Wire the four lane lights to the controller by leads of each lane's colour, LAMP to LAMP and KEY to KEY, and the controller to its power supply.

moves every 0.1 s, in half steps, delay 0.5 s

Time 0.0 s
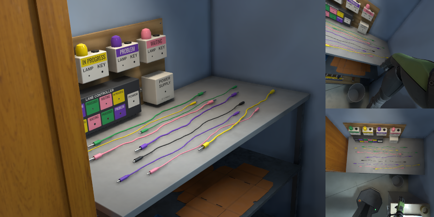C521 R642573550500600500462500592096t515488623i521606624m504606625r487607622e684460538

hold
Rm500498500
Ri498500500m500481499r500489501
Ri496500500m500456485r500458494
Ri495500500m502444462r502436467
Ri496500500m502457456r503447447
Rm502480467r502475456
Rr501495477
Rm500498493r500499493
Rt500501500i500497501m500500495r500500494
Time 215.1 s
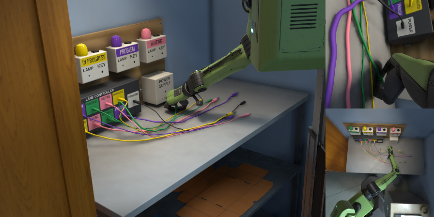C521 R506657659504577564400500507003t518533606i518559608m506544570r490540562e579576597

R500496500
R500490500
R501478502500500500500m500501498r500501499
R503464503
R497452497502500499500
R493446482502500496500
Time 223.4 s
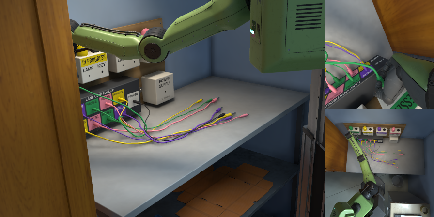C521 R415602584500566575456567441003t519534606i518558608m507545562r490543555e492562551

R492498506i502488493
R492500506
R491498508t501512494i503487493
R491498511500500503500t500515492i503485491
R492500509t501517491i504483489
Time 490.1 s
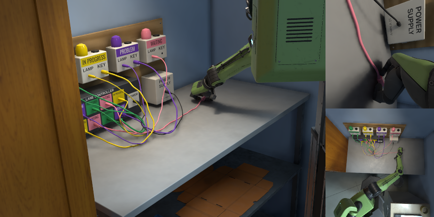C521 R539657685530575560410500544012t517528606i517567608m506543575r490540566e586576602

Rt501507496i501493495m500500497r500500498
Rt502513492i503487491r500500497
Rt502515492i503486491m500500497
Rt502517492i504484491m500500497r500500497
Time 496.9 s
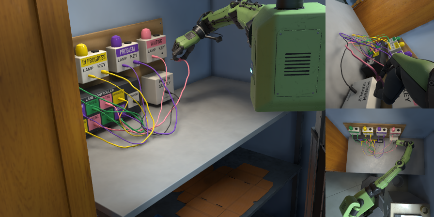C521 R510606671453586521432480430003t518533607i518558608m506544563r490542556e571551616

hold
hold
hold
hold
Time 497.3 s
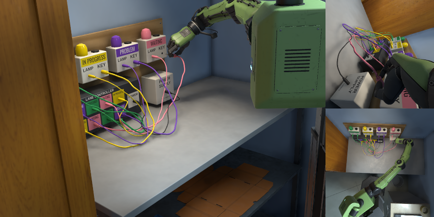C521 R505602675452581532435491424003t518533607i518558608m506544563r490542556e569546616

hold
hold
hold
hold
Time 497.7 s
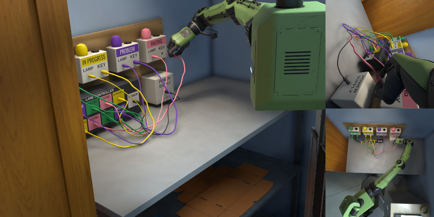C521 R505602675452581532435491424003t518533607i518558608m506544563r490542556e569548616

hold
R497500503502500496500
R494498505506500492500
R490498506509498492500
R490498506509498492500
R490500506508500491500t500517490m500501499r500501500
R491500508508500491500
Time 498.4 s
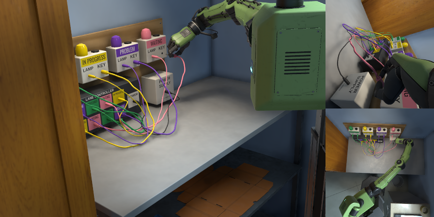C521 R505602675451581532435491424003t518533607i518558608m506544563r490542556e569548616

R492500506508500494500
R494498505505498496500
R494498502503500497500e492500499
R497500503503500497500
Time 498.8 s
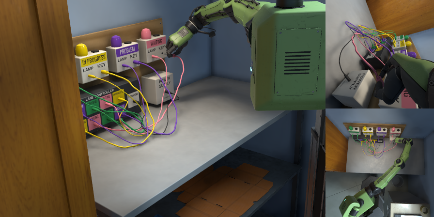C521 R504602676456582536435499424003t518533607i518558608m506544563r490542556e566545616

R496498501505500496500
R498500501505500496500
R496496501
R496496501502500499500
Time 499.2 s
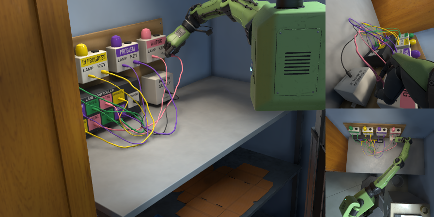C521 R502602678460582541436506424003t517533607i518558608m506545562r490543556e563544615

R496496501502500499500
R497496500503500497500
R496498501503500497500e494496500
R496500501503500497500
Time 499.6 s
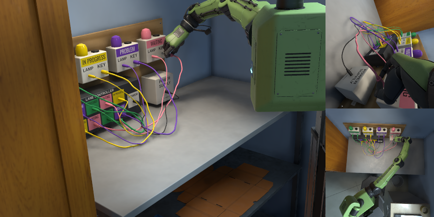C521 R502602678462582543436509424003t516533607i518558608m506545562r490543556e562543615

hold
hold
hold
hold
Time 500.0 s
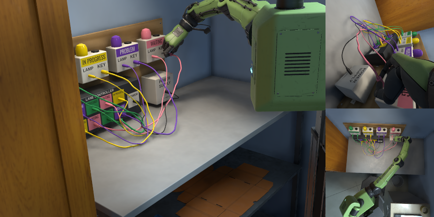C521 R501601679463582544435511424003t517533607i518558608m506545562r490543556e561542615

hold
R497500503505500496500t502519487i504481487
R494502505508500494500t503523484i505478484
R491500505509500492500t503524484i505477483
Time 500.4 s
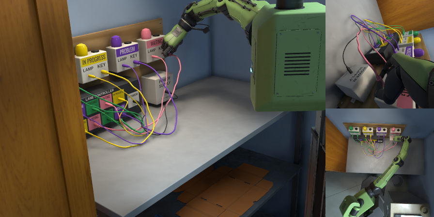C521 R500601679464582545436513425003t517533607i518558608m506545562r490543556e561542615

R490500506508500491500t503525483i505476482e482494497
R488500510509500492500
R486504512509500492500
R486502509506500495500
hold
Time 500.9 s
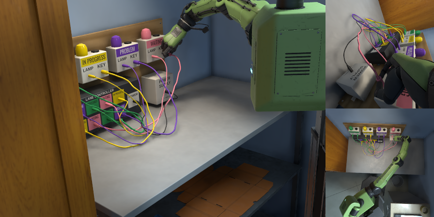C521 R500601680465581547436516425003t517533607i519558608m506545562r490543556e559542614

hold
hold
hold
R492502506503500497500
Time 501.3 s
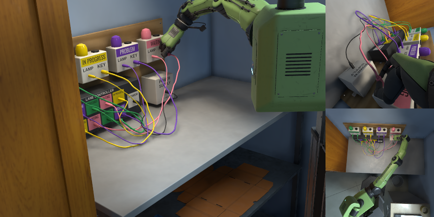C521 R498601681470580552437524426003t518534607i519559608m506545562r490543556e556541614

R489500509506502495500
R483500511508502494500
R483502511508502494500
R486502512506502495500
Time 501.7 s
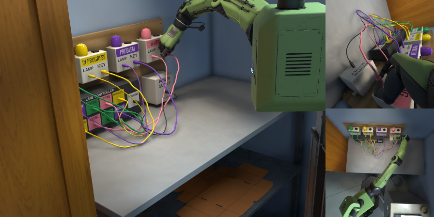C521 R498601682471580553437526426003t518534607i519559608m506545562r490543556e555541614

R486502512506502495500
R485502513508500494500
R485504513508500494500
R485506513506502495500
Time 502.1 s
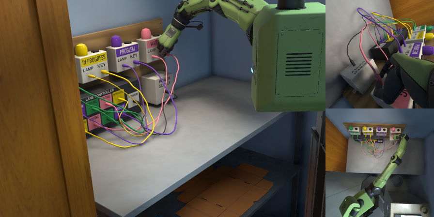C521 R497601683474579556438531428003t519533607i519558608m506545562r490543556e553540613

R483506514506502495500
hold
hold
R485506513
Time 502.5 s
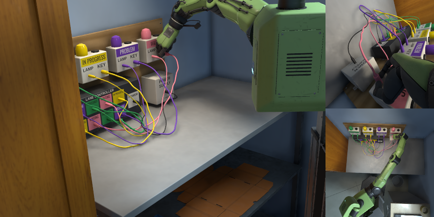C521 R496600683476577559439535429003t520534607i519558608m506545562r490543556e550540612

hold
Rt501519488i503481488r500500501
Rt500507497i501493497r500500501
Rt500499500i500501500r501500500
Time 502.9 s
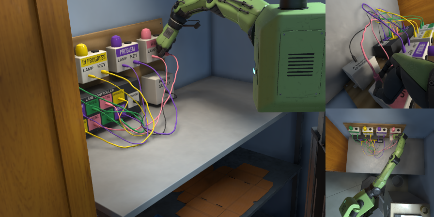C521 R496600684477575562441539430003t519534607i519558608m506545562r490543555e549540612

Rt500498500i500502500r500501500
R485506513t500496501i500504500
R487506513t500495500i499505500
hold
Rt500499500
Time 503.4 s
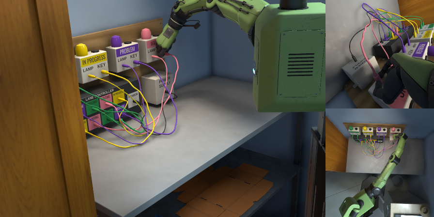C521 R495600684476575562441539430003t520534607i519558608m506545562r489542554e549540612

Rr501500501
R494506508492510499500r501501502
R501506502485510504500
R509506498481508508500r502501501
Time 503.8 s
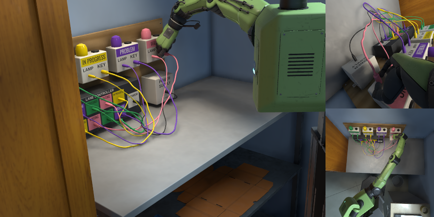C521 R495600684475574562442540429009t519529607i519563608m506545562r489542554e549540612

R515504493481508508500
R519502489481506508500r501500500
R520500483483504511500m500500501
R520500483485502513500t499500500m500499505r499498504
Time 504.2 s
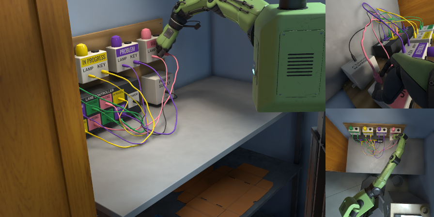C521 R495600684474575561440537429010t520529607i518564608m506545562r489542555e550540612

R515502487486502512500m500499506r499499505
R506504492491500508500t499501500m500500506r499499507
R500502494t499501500m500500506r500499506
Rm500500505r500499505
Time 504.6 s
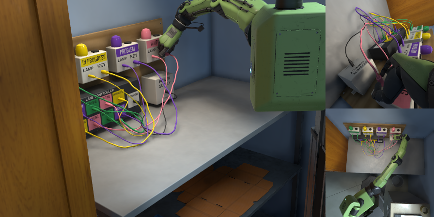C521 R498601682470580552436524427010t520529607i518564608m506545562r491543555e555541614

Rm500499505r500499503
Rt499504499i500496500r500499502
Rt499505499i500495500
Ri500495500
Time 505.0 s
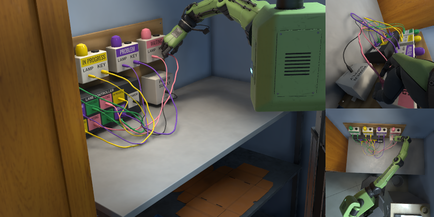C521 R500602680464581546434513426009t519529607i518564608m506544569r490542561e561543615

Ri500496500
hold
Rt500501500
Rt500502500
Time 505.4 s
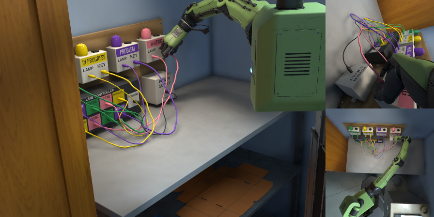C521 R500602680464581546434513426006t518531607i518562608m506543574r490540566e561543615

Rt501500499i501497498
Rt501505497i501492496m500500497r500501498
Rt502511494i503488493r500500497
Rt501510495i502489494m500500497
Rt501508496i502491496m500500497r500500497
Rt500506497i499493497m500500497r500500497
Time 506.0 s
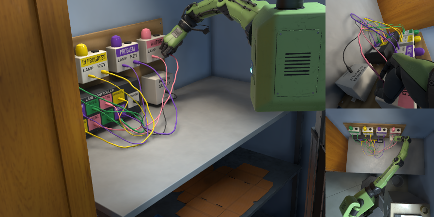C521 R500602680464581546434513426000t517536606i518558608m506543574r490540566e561543615

Rt500505498i498495498m500500497
Rt500504498m500500497r500501497
Rt500503499i500496499m500500497
Rt500502499i500497499r500501498
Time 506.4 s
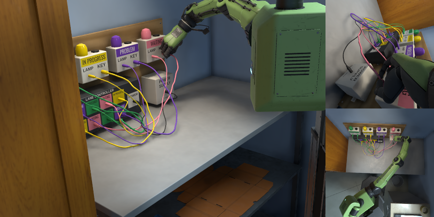C521 R500602680464581546434513426000t518537605i521554607m506543571r490540563e561543615

R498498504503500497500i500498499m500501499
R495498507505500496500t500502500m500501501r500500501
R494500508506502495500t500501500m500500503r500500502
R494500508506500495500i500498499m500500504r500500503
R492500509506500495500r500499503
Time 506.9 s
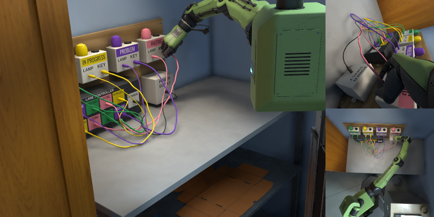C521 R500602680464581546434513426000t518536606i519554608m506543567r490541559e561543615

R491500511506500495500m500500503r500499503
R489500512506502495500
R487500513506502495500i500496499
R486500512506500495500t500502500m500500499r500501499
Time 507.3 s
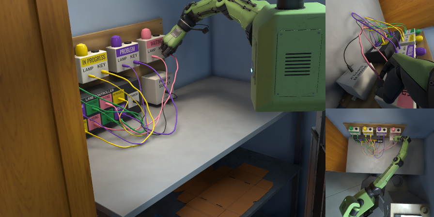C521 R500602680466581548434516426000t518537606i519555608m506544567r490541559e559542614

R488500510506500495500m500500498
R486498512509500495500i501496499r500501498
R485500513507500496500m500500498r500500498
R486498514506502498500t499504499i501495499m500500497r500500497
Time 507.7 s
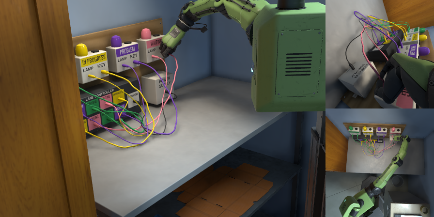C521 R499602681469580551435521427000t518537606i519555608m506544571r490540563e557541614

R485500513t499505499i500494499m500500497
Rt499505498i500493498m500500497r500501497
Rt499506498m500500497
R486498512
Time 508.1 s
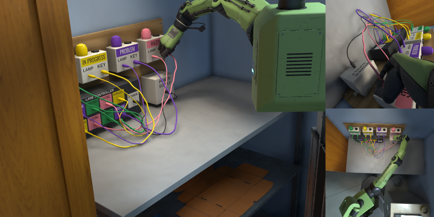C521 R499602682472579554437527427000t519536605i519555607m506544569r490541562e555541614

R492496506497502505500t499502500i501497500m500500501r500499501
R498496501491502511500t498496502i499506501m500500505r500499505
R500498500492502509500t498491501i498512501m500498508r500498507
R502496499495500504500t498490501i498513501m500499507r500499507
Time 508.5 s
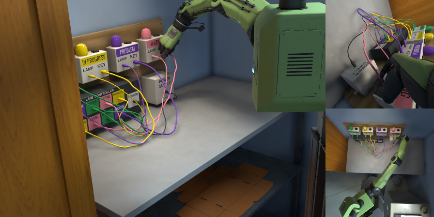C521 R499602682473579555437528428000t519537605i519555606m506544566r490541559e554541613

R502486490494498500500t498489502i498511502m500500503
R507476481487494497500t499496501i499503501m500501503
R509464467482490497500t500499500
R508460457478486495500t500501500i500499500
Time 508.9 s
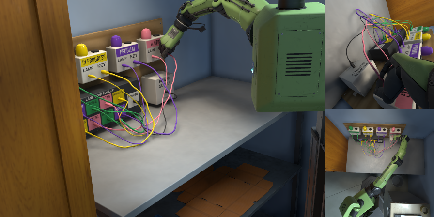C521 R498602682470580552436523427000t519536605i519555607m507544566r490541559e556541614

R507462455478486495500t500501500
R505468462482488497500
R502482477490494498500
R501494492
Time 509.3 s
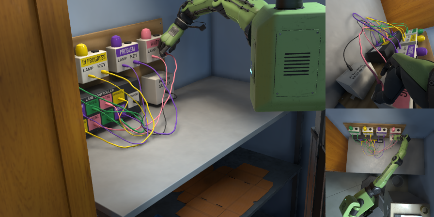C521 R499600680468582547437519425015t517525607i517568608m507543572r490540566e557541614

hold
R500500500500500500500
hold
hold
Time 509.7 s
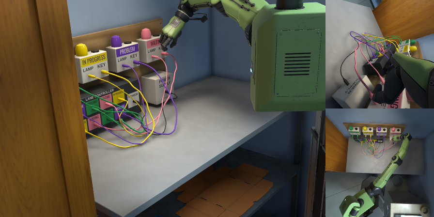C521 R500593672467588533444509418014t517526607i517567608m507543574r490540566e556539613

R489476496493506511500t500501500i500499500
R479456494488512520500
R475464492488512520500
R474490491491512518500
R474522493494510515500
R475544495498508510500
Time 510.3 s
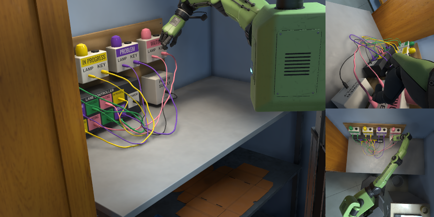C521 R501591670467590530446508416014t517526607i517567608m507543574r490540566e555538613

R481550495502506506500
R486544496503506503500
R492526496
hold
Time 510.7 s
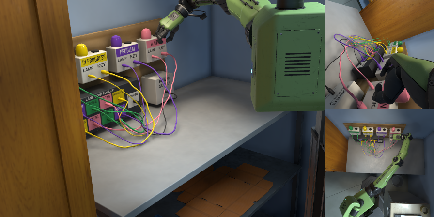C521 R495585668457587526439493421012t517527607i517567608m507543574r490540566e559537614

R500502500
hold
Rt500503500i500497500
Rt501504498i501495498m500500499r500500499
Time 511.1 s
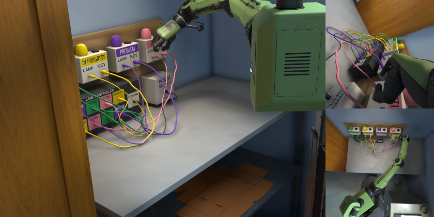C521 R491595667454584528435490425012t517527607i517567608m507543574r490540566e563540615

Rt500502500i500498500m500501500r501500500
Rt501505498i501494498m500500499r500500499
R498500501502500499500t500500501i500501501m500500501r500500501
R494508502507500496500
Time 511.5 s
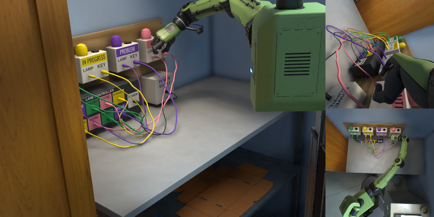C521 R491596667455584529434490425012t517527607i517567608m507543574r490540566e563541615

R490518503512500493500
R490526503512502493500
R493526504510502494500
R497518503
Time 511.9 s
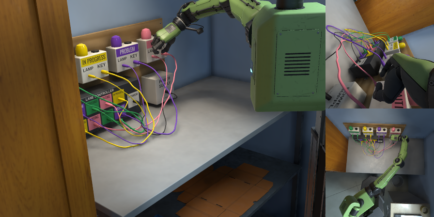C521 R491596667455584529434490425007t517531606i518563607m507543574r490540565e563541615

hold
hold
R499498498
hold
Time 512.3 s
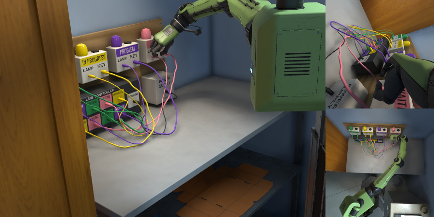C521 R489599668458584534434498425008t517530607i518564608m507543575r490540566e561540614

hold
hold
hold
hold
Rt500505500i500495500
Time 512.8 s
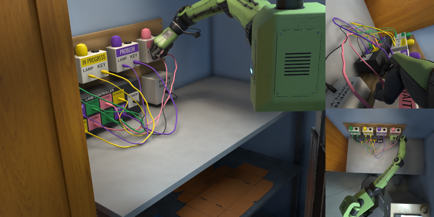C521 R489602668459584537434501425008t517530607i518564608m507543575r490540566e561540614

hold
Ri500495500
Ri501495500
Ri501495500
Rt500501500i501495500
Rt500502500i500495500
Rt500503500i500500499
Rt500502498i500496498
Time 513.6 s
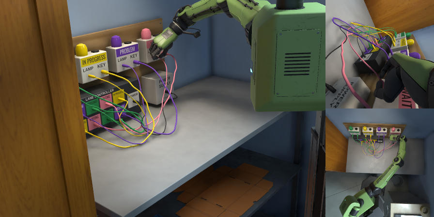C521 R489602668459584537434501425001t518535607i518560608m507543575r490540566e561540614

Rt501510494i502489493m500500497r500500497
Rt502515490i504483489
Rt503518488i504482487m500500497r500500497
R500498500t502516490i502484489m500500497r500500497
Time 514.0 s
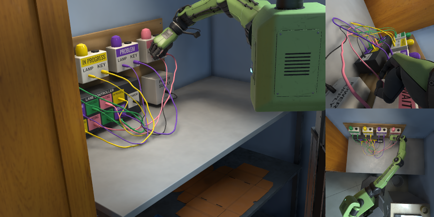C521 R489602668459584537434501425000t517536607i519555609m507543575r490540566e561540614

Rt501512493i502488492m500500497r500500497
Rt501508496i502492495m500500497
Rm500500497r500500497
R500498500500500500500m500500497
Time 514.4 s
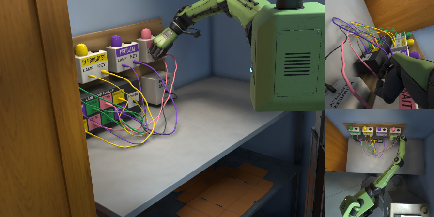C521 R488602669459584537434501425000t518537606i521553608m507543572r490540564e561540614

Rm500500497r500501497
R500500500502500499500
R498498501m500500497r500501498
R497498503503500497500t500509495i499491495m500501498r500501498
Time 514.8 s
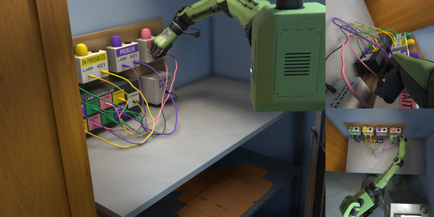C521 R489602668460584537434501425000t517537606i519553608m507543569r490540561e561540614

R495498504505500496500t500511494i499489493r500501499
R494498505506500495500t501513493i501487492m500501499r500501499
R491496508506500495500t502515492i503485490m500501499r500501500
R489496509507500496500t502516491i504484489
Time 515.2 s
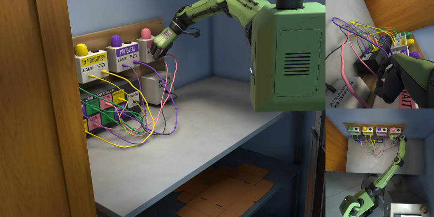C521 R488602669460584537433501425000t518537606i522552608m507543566r490541558e561540614

R488496510507502496500t502518489i504483487
R488496510506502498500
hold
R489494509t501517491i504483488
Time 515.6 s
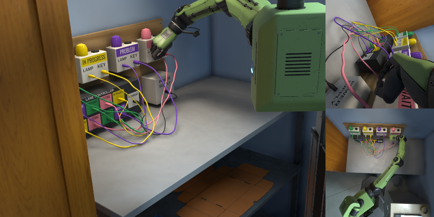C521 R488602669462584539433504425000t518537606i519553608m507544563r490542556e559539614

hold
hold
R495494504497500503500t501514493i503486491m500500501
R498496501494500508500t500505498i501497496m500499505r500499504
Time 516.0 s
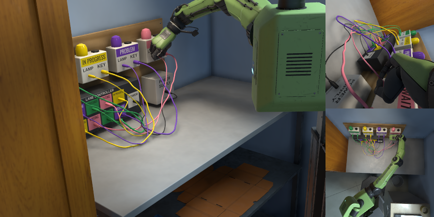C521 R488602669464584542434509426000t519538604i519553607m507545563r490543556e557538614

R498496501t499493502i499509500m500499509r500499505
R500494500497500503500t498490501i498514500m500499510r500497508
R503486495494498500500t498488502i498514501r500498507
R510480487490494498500i499509501r500499505
R512472477486490496500t500497501i500502500
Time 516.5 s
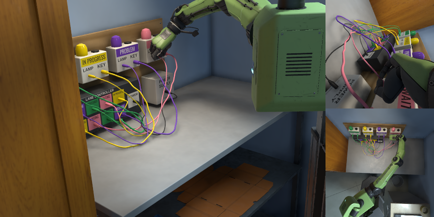C521 R488602669463584540434507425000t519538604i519553607m507545563r490543556e558539614

R516468469482486497500i500499500
R516468463479484497500
R518468462481484495500
R516472466483486496500
